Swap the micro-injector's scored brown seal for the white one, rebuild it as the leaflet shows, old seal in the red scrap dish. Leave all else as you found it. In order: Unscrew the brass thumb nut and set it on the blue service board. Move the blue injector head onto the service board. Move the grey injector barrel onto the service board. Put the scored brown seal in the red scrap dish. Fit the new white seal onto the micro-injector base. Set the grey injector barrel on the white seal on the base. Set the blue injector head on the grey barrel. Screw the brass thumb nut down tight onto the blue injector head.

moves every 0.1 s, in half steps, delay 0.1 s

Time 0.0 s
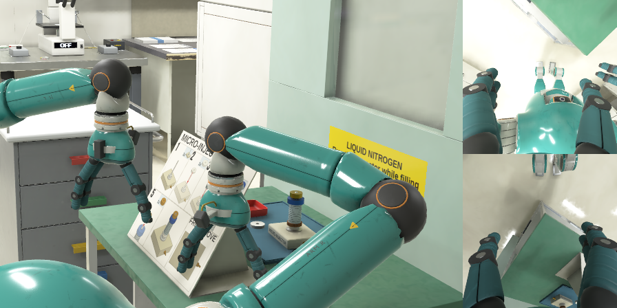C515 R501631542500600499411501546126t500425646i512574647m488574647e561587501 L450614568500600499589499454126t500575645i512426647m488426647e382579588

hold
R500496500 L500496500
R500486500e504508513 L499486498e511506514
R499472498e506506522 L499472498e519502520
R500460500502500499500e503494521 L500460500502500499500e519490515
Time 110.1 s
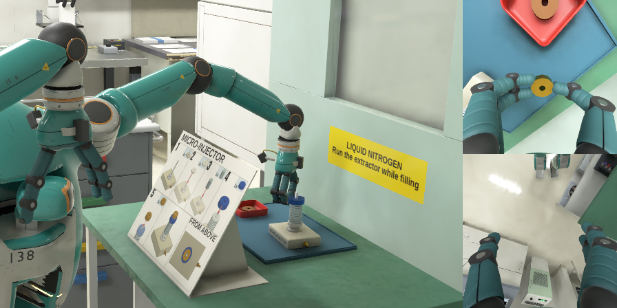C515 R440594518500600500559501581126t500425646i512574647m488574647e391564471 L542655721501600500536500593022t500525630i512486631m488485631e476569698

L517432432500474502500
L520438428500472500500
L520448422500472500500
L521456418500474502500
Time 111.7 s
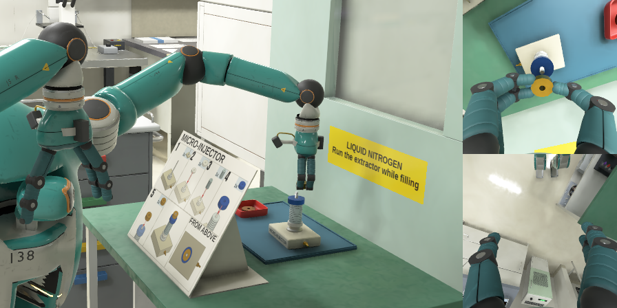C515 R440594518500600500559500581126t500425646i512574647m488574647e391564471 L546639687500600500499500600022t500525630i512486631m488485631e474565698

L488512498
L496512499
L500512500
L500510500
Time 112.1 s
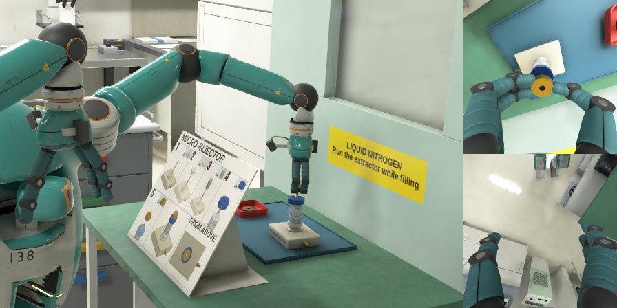C515 R440594518500600500559500581126t500425646i512574647m488574647e391564471 L545642687500600499499501600022t500525630i512486630m488485631e473565699

L500512500
L500514500502500500500i500505499
hold
hold
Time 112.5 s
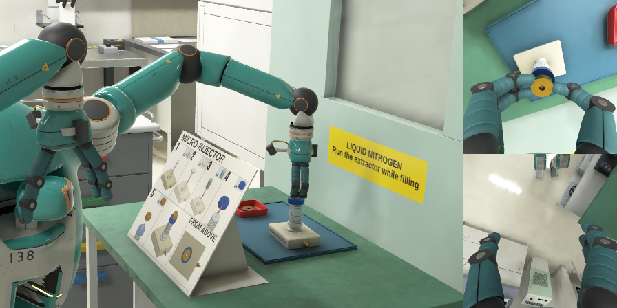C515 R440594518500600500559500581126t500425646i512574647m488574647e391564471 L545644687500600500499500600022t500525630i512485631m488485631e474565698

hold
L502502502500524500500t500491496i500506497m500507497
L500502502500552500500t500490496i500508497m500508497
L500502502500580500500t500490495m500508496
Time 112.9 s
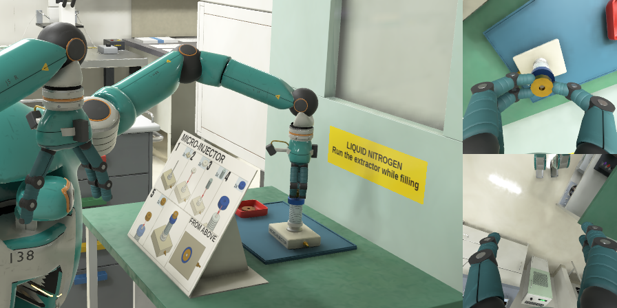C515 R440594518500600500559500581126t500425646i512574647m488574647e391564471 L544644687500600500517500599022t500525630i512485631m488485631e474565698

L500502502500602500500
L500502502500612500500m500509496
L500502502500614502500e497506504
L500502502500616502500
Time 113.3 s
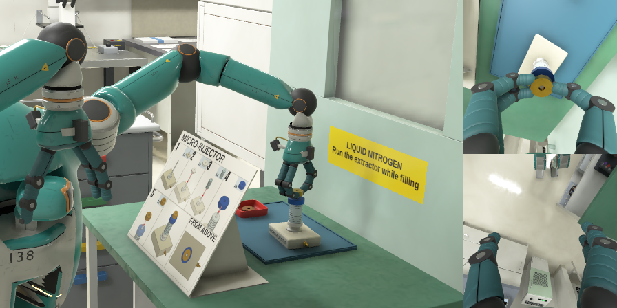C515 R440594518500600500559500581126t500425646i512574647m488574647e391564471 L544644687500600500588500548022t500524629i512485631m488485631e473565699

L500502502498616500500
L499502504498614500500
L501502504500614500500
L502502502500616500500
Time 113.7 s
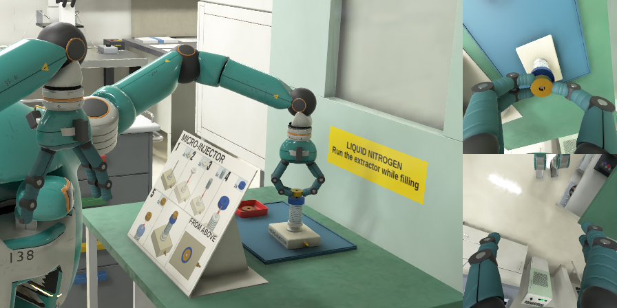C515 R440594518500600500559500581126t500425646i512574647m488574647e391564471 L544644688500600500597500476022t500524629i512486631m488485631e473565699

L502502502500616500500
L504502503500616500500
L504502503500616500500
L504502503498614500500
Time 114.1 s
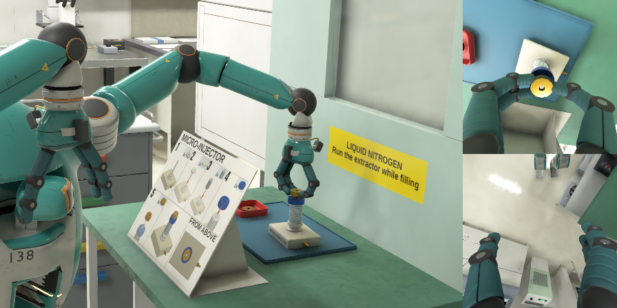C515 R440594518500600500559500581126t500425646i512574647m488574647e391564471 L544644688500600500536500407022t500524629i512486631m488485631e473565699

L504502503498614500500
L504502501500616500500
L504502501500616502500e504508501
L504502499500616502500
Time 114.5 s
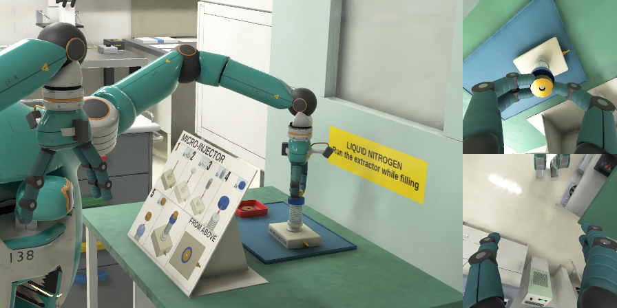C515 R440594518500600500559500581126t500425646i512574647m488574647e391564471 L545644688500600500454500411022t500525629i512486631m488486631e473566699

L504502499500616500500
L502502498500616500500
L502502498500610502500
L502502498500590502500
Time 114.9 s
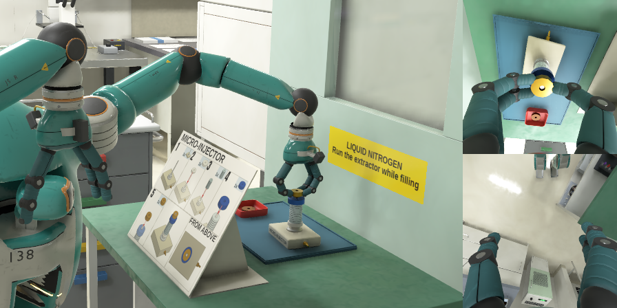C515 R440594518500600500559500581126t500425646i512574647m488574647e390564471 L545644688500600500406500465022t500525629i512486631m488486631e474566699

L500500498498566502500
L500500500498536500500
L500502500500512500500
hold
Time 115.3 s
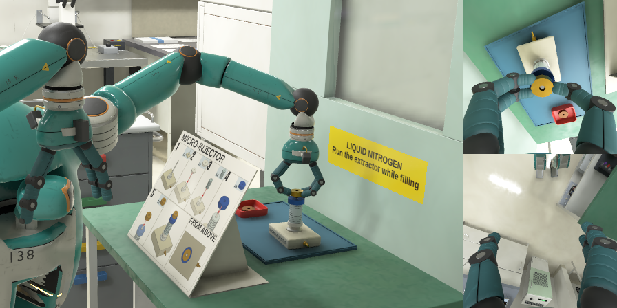C515 R440594518500600500559501581126t500425646i512574647m488574647e390564471 L545644688500600500400500496022t500525629i512486631m488486631e474566699

hold
Lt500492497i500506497m500506497
L500502500500496500500t500497499i500502499m500502499
L500502500500484500500t500501500i500499500m500499500
L500502502500470500500t500502500i500498500m500498500
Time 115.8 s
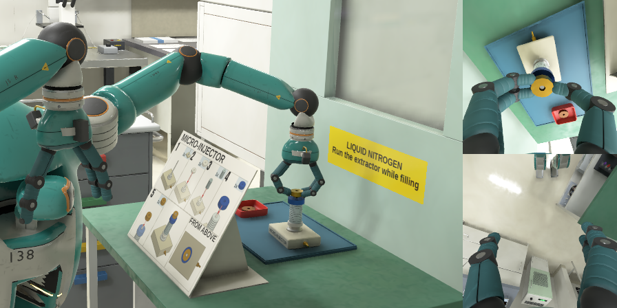C515 R440594518500600500559500581126t500425646i512574647m488574647e390564471 L545644688500600500400500493023t500525630i512486631m488485631e474566699

L500502502500442500500t500503500i500497500m500497500
L498502502500416500500t500504500i500496500m500496500
L498500502500400500500t500505500i500488500m500490500
L498498502500392500500t500501500i500488499m500492500
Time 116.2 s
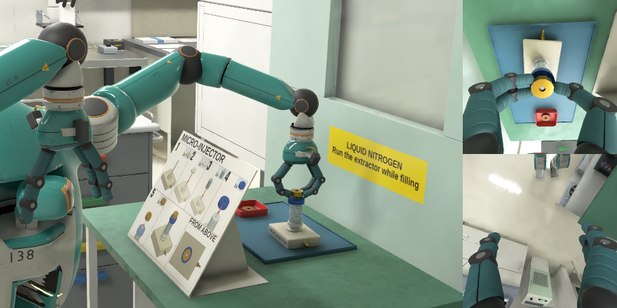C515 R440594518500600500559501581126t500425646i512574647m488574647e390564471 L545644688500600500421500439032t500530630i512481631m488480631e474566699

L498498502500388500500t500498500i500493500
L498500500500386500500t500496500e497504504
L498500498500388500500i500501500
L498500498502388500500
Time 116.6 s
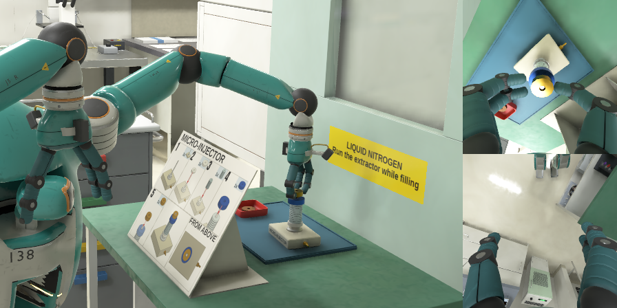C515 R440594518500600500559500581126t500425646i512574647m488574647e390564471 L545644688500600499481499402037t500528630i512473631m488475631e473566699

L498502500502386500500
L500500498500388498500
L498500498500388500500
L498500498500388500500i500501500
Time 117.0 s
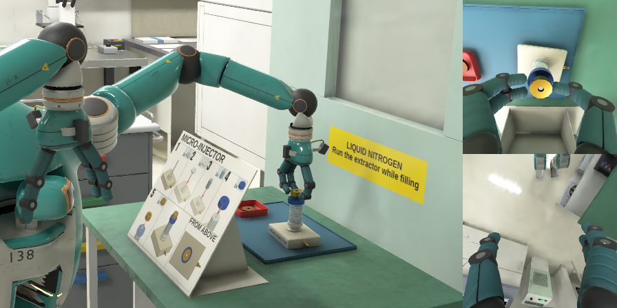C515 R440594518500600500559501581126t500425646i512574647m488574647e390564471 L544644688500600500568500427035t500527630i512474631m488474631e473565699

L500500498500388500500
L500500498500388500500
L500500498500386500500
L502500498502386500500
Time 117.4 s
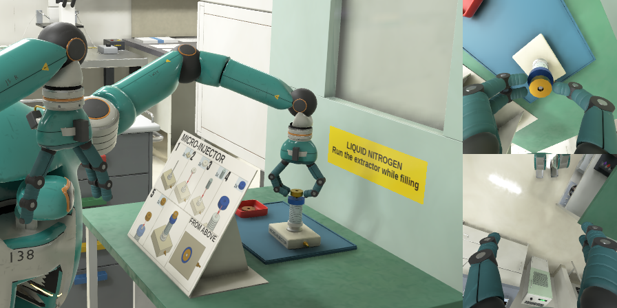C515 R440594518500600500559501581126t500425646i512574647m488574647e390564471 L544644688500600500600500491035t500527630i512474631m488474631e473565699

L502500500502386500500
L500500500500388500500e500506502
L500500500500388500500
L502500498500388498500
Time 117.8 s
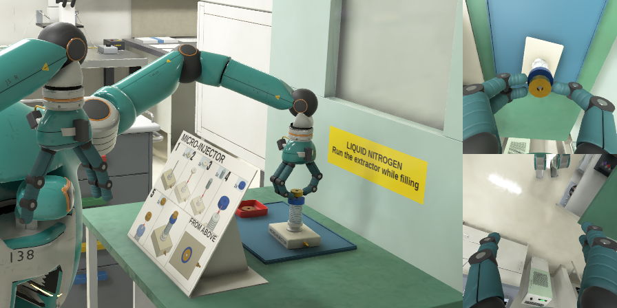C515 R440594518499600500559501581126t500425646i512574647m488574647e391564471 L544644687500600500566500575035t500527630i512475631m488474631e473566699

L502500500500388500500
L500500500500388500500
L500500500500388500500
L500500502502386500500
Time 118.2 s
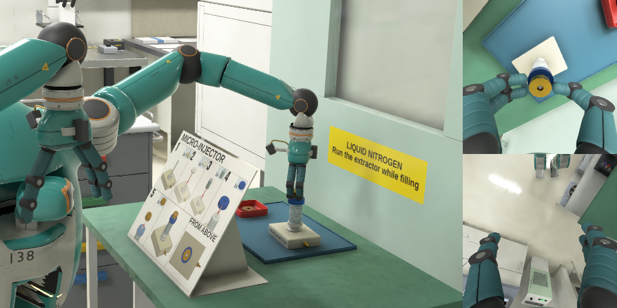C515 R440594518500600500559501581126t500425646i512574647m488574647e391564471 L545644687500600500489500599035t500527630i512475631m488474631e473565699

L502500502500388500500
L502500500500392500500t500496500i500505500m500505500
L500500500500410500500t500495500
L500500500500436500500i500505500m500506500
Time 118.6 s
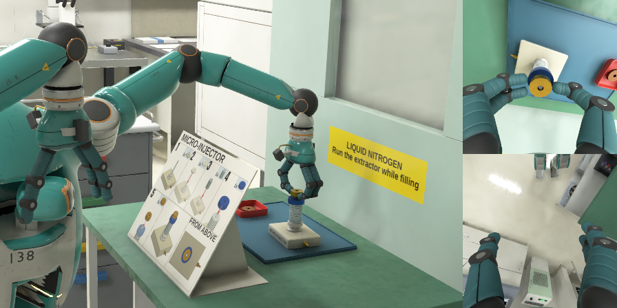C515 R440594518500600500559501581126t500425646i512574647m488574647e391564471 L545644688500600500427500569032t500525630i512476631m488476631e474565698

L500500500500466500500t500502500i500505500m500506500
L500500498500488500500i500505500m500506500
L500500498i500505500m500506500
Li500506499m500501499
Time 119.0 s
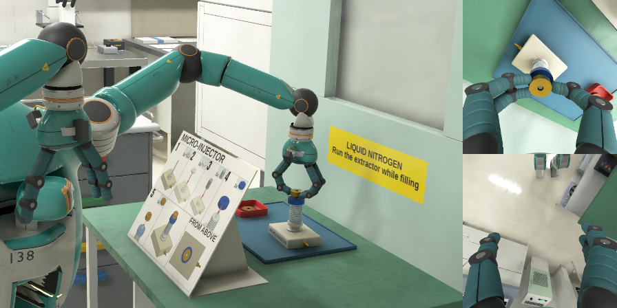C515 R440594518500600500559501581126t500425646i512574647m488574647e391564471 L545644687500600500414500551026t500526630i512482631m488483631e474565698

Lt500497499i500501499m500502499
L498500502500504500500t500494498i500503498m500503498
L498500502500524500500t500491497i500504497m500506497
L500500500500550500500t500494498m500505498
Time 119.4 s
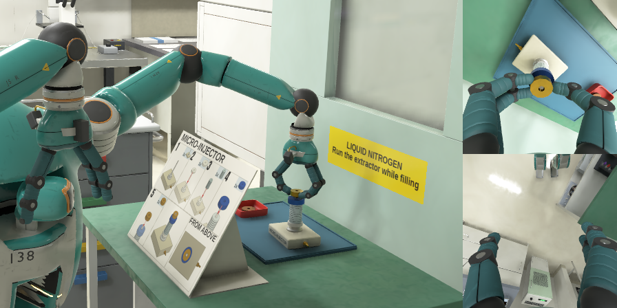C515 R440594518500600500559501581126t500425646i512574647m488574647e391564471 L545644687500600500416500554023t500524629i512483631m488483631e474565698

L500500500500580500500t500494498i500506498m500506498
L500498500500604500500e495506505
L500500502500616500500m500506498
L500500500500618500500t500493497i500507497m500507497
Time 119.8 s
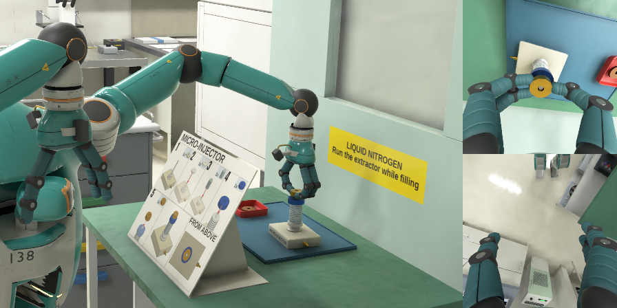C515 R440594518500600500559500581126t500425646i512574647m488574647e391564471 L545644687500600500475500597022t500523630i512483631m488484631e474566699

L500500502500618500500m500508496
L500500502500618500500t500492496i500508496
L500500502500618500500
L502500502500618500500
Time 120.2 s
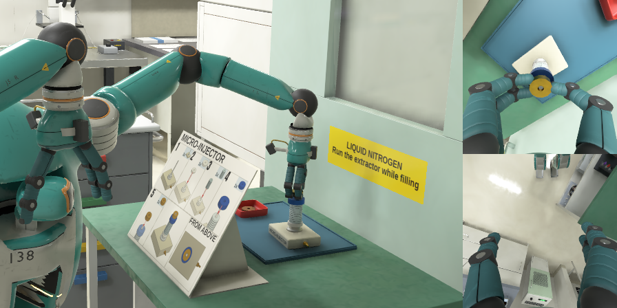C515 R440594518500600500559500581126t500425646i512574647m488574647e391564471 L544644687500600500558500581021t500522629i512484631m488484631e473566699

L502500502500618502500
L502500502500616502500
L502500502498618500500
L502500502498618500500
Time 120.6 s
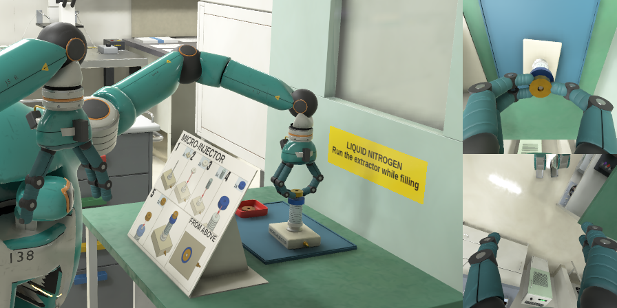C515 R440594518500600500559500581126t500425646i512574647m488574647e391564471 L544644687500600500598500519021t500522629i512483631m488484631e473565699

L502500502500618500500
L504500501500618500500
L504500501498618500500
L504500501498618500500e499508504
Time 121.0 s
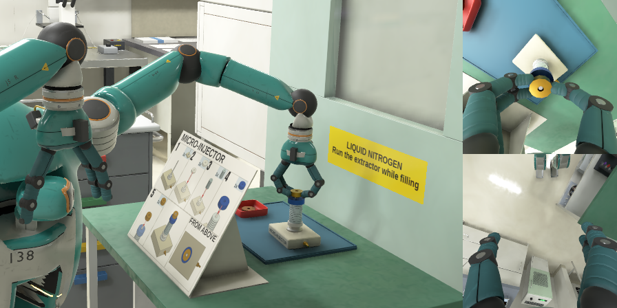C515 R440594518500600500559500581126t500425646i512574647m488574647e391564471 L544645688500600500570500429021t500522629i512484631m488484631e473565699

L504500501500618500500
L504500499500618500500
L502500498500618500500
L502500498498618502500
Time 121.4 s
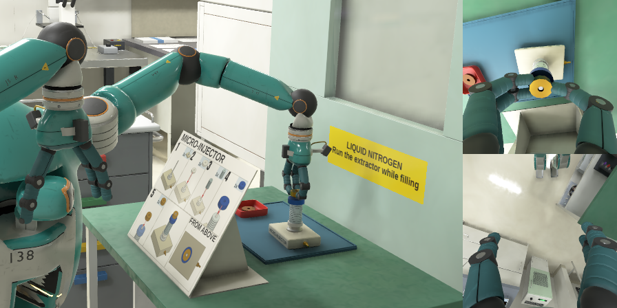C515 R440594518500600500559500581126t500425646i512574647m488574647e391564471 L544645688500600500502500400021t500522629i512484630m488484631e473566699

L502500498498618502500
L502500498500618500500
L502500498500618500500
L500500498500614500500
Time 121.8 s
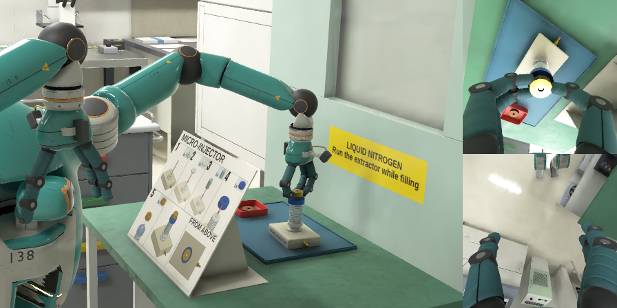C515 R440594518500600500559501581126t500425646i512574647m488574647e391564471 L545645688500600500425500434021t500523629i512484630m488484631e473566699

L500500498500594500500
L500500498500568500500
L500500500500536502500t500494498i500506498m500507497
Lt500495498i500505498m500506497
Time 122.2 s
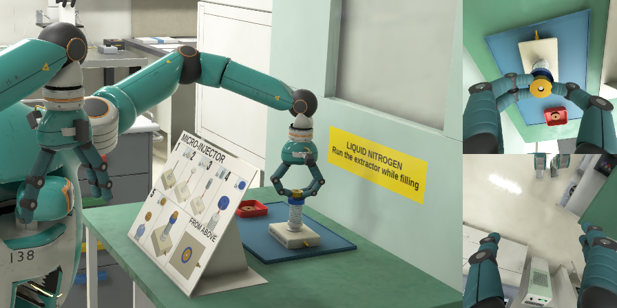C515 R440594518500600500559501581126t500425646i512574647m488574647e391564471 L545645688500600500400500491021t500523629i512484630m488484631e474566699

L500500500500502500500
hold
Lt500496499i500504499m500505498
Lt500499499i500501499m500502499
L500500500500496500500t500501500i500499500m500499500
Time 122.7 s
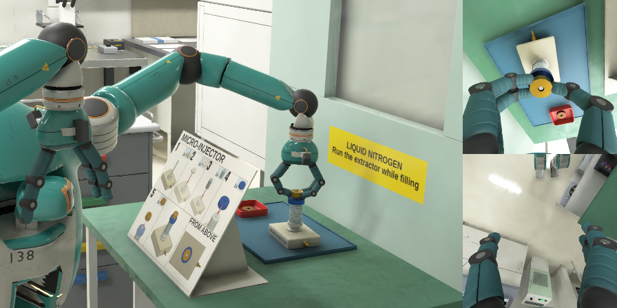C515 R440594518500600500559501581126t500425646i512574647m488574647e391564471 L545645688500600500400500492022t500523630i512484631m488484631e474566699

L500500500500484500500t500502500i500498500m500498500
L498500500500468500500t500503500i500497500m500497500
L498500500500442500500t500504500i500495500m500496500
L500500502500418500500t500505500i500491500m500491500
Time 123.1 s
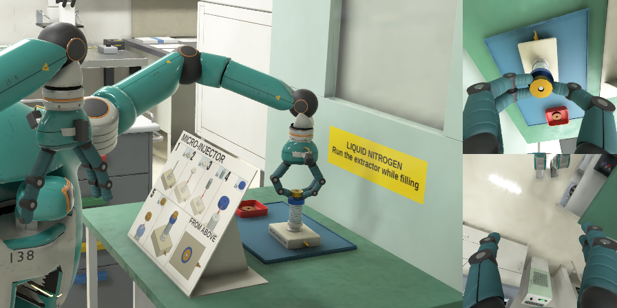C515 R440594518500600500559501581126t500425646i512574647m488574647e391564471 L545645688500600500403500475027t500526629i512481631m488481631e473566699

L500500502500402500500t500501500
L500500500500394500500t500499500i500496500m500495500e500506502
L500500500500390500500
L500498498502388498500
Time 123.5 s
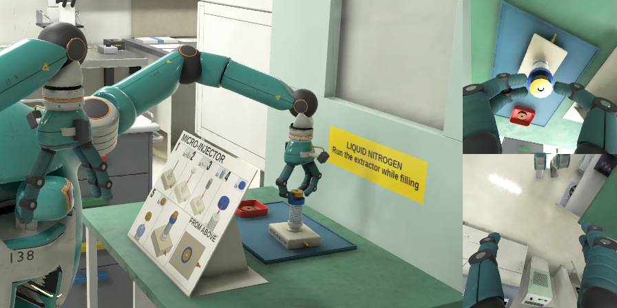C515 R440594518500600500559500581126t500425646i512574647m488574647e391565471 L545645688500600499445500416036t500528629i512474631m488474631e473566699

L500498500502388500500
L500500500500390500500
L500502500500388500500
L500500500500388500500
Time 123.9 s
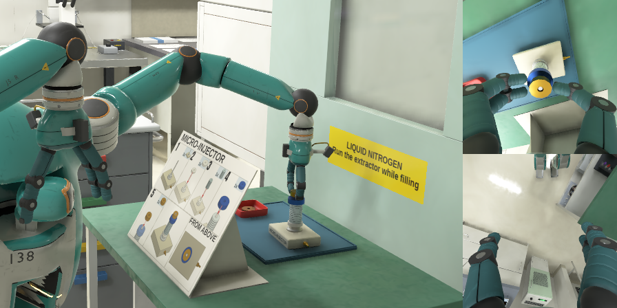C515 R440594518500600500559501581126t500425646i512574647m488574647e391564471 L545645688500600500535500406036t500527629i512474631m488474631e473566699

L500500500500390500500
L500500500502388500500
L500500500502388498500
L500500498500388498500
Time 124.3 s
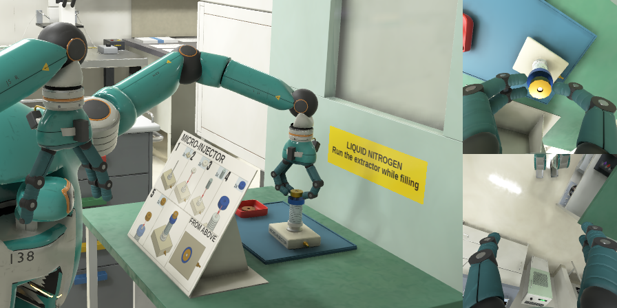C515 R440594518500600500559501581126t500425646i512574647m488574647e391564471 L545645688500600500588500452036t500527629i512474631m488474631e474565698

L498500500500388500500e497504504
L498500500500390500500
L500500498500390500500
L500502500500388500500
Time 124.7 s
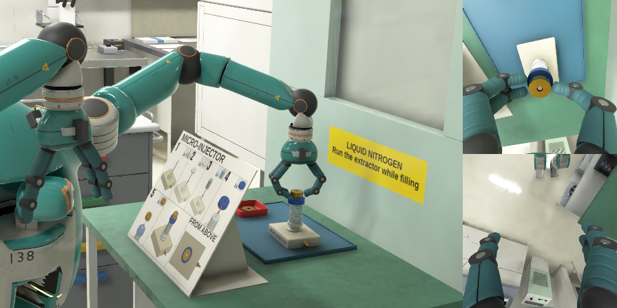C515 R440594518500600500559501581126t500425646i512574647m488574647e391564471 L544644688500600500595500532036t500527629i512474631m488474631e473566699

L502500500500388500500
L500500500500388500500
L500500500500388500500
L500500500502388500500
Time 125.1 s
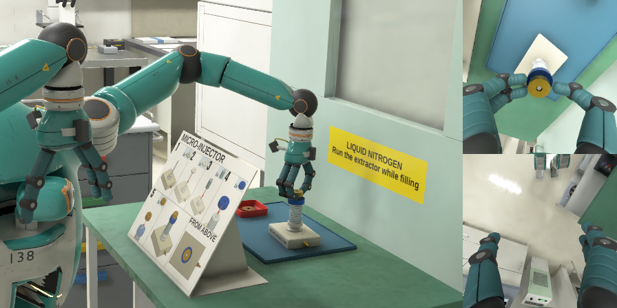C515 R440594518500600500559501581126t500425646i512574647m488574647e391564471 L544645688500600500540500592036t500527629i512474631m488474631e473565699

L500500500502388500500
L500500498500390500500
L500500500500390500500
L502498500500392498500t500494500i500505500m500505500
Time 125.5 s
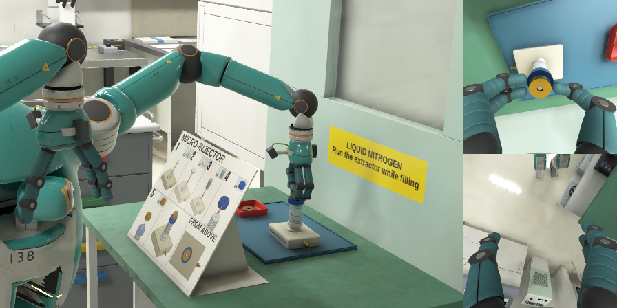C515 R440594518500600500559501581126t500425646i512574647m488574647e391564471 L545645687500600500460500592036t500527629i512474631m488474631e474565698

L500500500500412500500t500493500
L500500500500436500500i500505500m500506500e499506504
L500500500500464500500t500501500i500505500m500506500
Lt500503500i500505500m500506500
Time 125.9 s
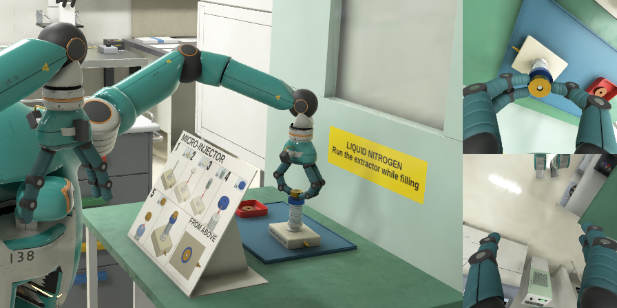C515 R440593518500600500559501581126t500425646i512574647m488574647e391564471 L545644688500600500416500555026t500522630i512479631m488479631e473566699

Li500502499m500506499
Li500500499m500506499
L500500500500504500500t500497499i500502499m500501499
L498500500500524500500t500494497i500504498m500503498
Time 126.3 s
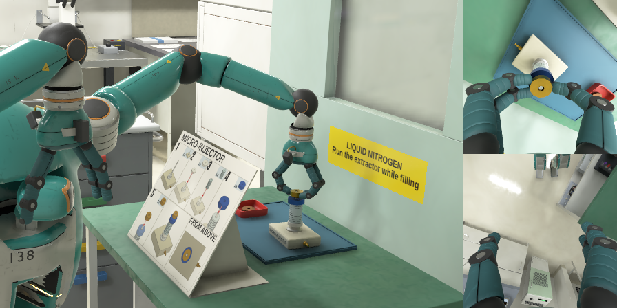C515 R441594518500600500559501581126t500425646i512574647m488574647e391564471 L545644687500600500415500553025t500525630i512481630m488484631e474566699

L498500500500550500500t500493497i500505498
L500500500500582500500t500495498i500504499
L500500500500604500500t500495498i500504499m500504498
L500500500500614500500
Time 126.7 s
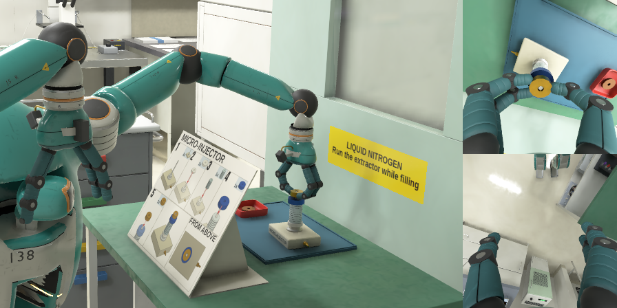C515 R440594518500600500559500581126t500425646i512574647m488574647e391564471 L545645687500600500456500590023t500523629i512482630m488484631e474566699

L500500500500618500500t500494498i500505498m500505498
L500500502500618500500t500493497i500506497
L500500502500616500500m500506497
L500500502500616502500
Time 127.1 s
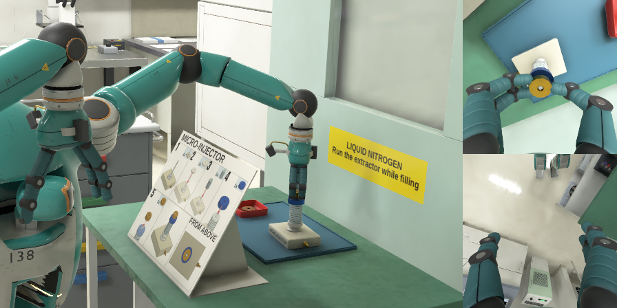C515 R440594518500600500559500581126t500425646i512574647m488574647e391564471 L545645687500600500530500595022t500522629i512482630m488484631e473565699

L500500502500618502500
L500500502500618500500
L500500502500618500500
L500500502500616500500e499506504
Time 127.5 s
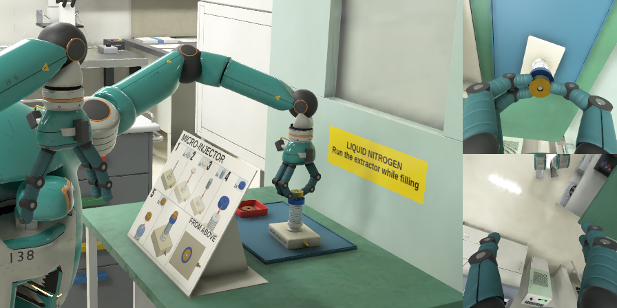C515 R440594518500600500559500581126t500425646i512574647m488574647e391564471 L544645687500600500592500539022t500522629i512482630m488484630e473565699

L502500502500616500500
L502500502498616500500
L502500502500618500500
L502500502500618500500
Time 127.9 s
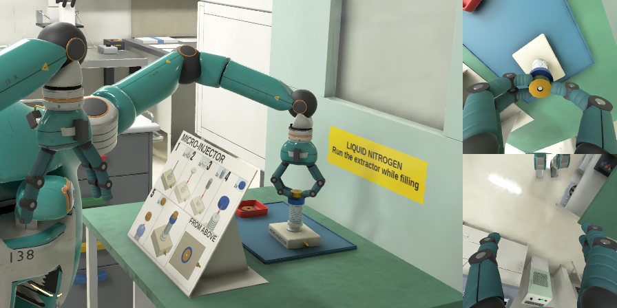C515 R440594518500600500559500581126t500425646i512574647m488574647e391564471 L544645688500600500590500456022t500522629i512482630m488484630e473566699

L502500500500618500500
L502500500500616500500
L502500500500618500500
L502500500500618502500
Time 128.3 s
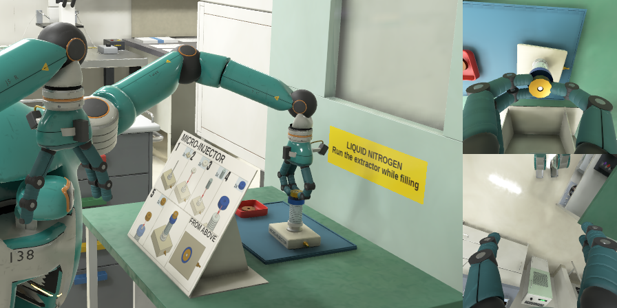C515 R440594518500600500559500581126t500425646i512574647m488574647e391564471 L544645688501600500513500401022t500522629i512482630m488484630e473566699

L502500500500616502500
L502500500498616502500
L502500500498616500500
L502500500500618500500e500506502
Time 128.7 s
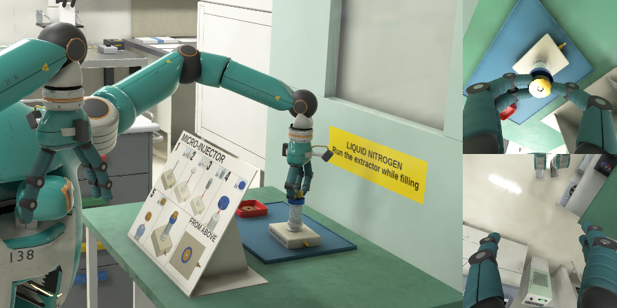C515 R440594518500600500559500581126t500425646i512574647m488574647e391564471 L544645688500600500434500425022t500522629i512482630m488484630e473566699

L502500498500614500500
L502500498500594500500
L500500500500568500500
L500500500500536500500
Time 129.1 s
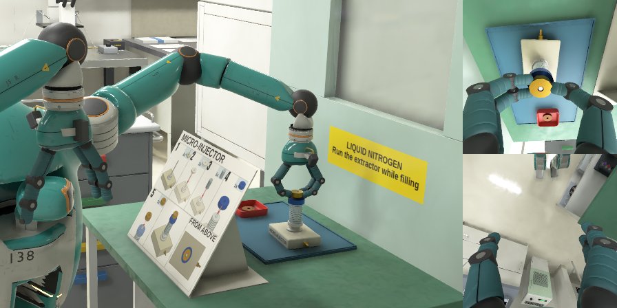C515 R440594518500600500559501581126t500425646i512574647m488574647e391564471 L545645688501600500401501485022t500522629i512482630m488484630e473566699

L500500500500512502500t500495498i500505498m500504498
Lt500496499i500504499
L500500500500500500500
Lm500503499
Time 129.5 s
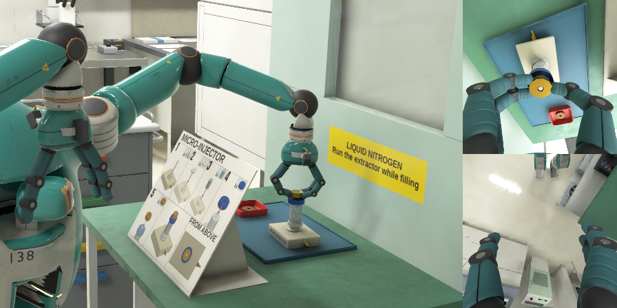C515 R440594518500600500559501581126t500425646i512574647m488574647e391564471 L545645688500600500400500490022t500523629i512482630m488484630e474566699

Lt500497499i500503499
Lt500499500i500501500m500501500
L500500500500496500500t500501500i500499500m500499500
L500500500500484500500t500502500i500498500m500498500
L500500500500468500500t500503500i500497500m500497500
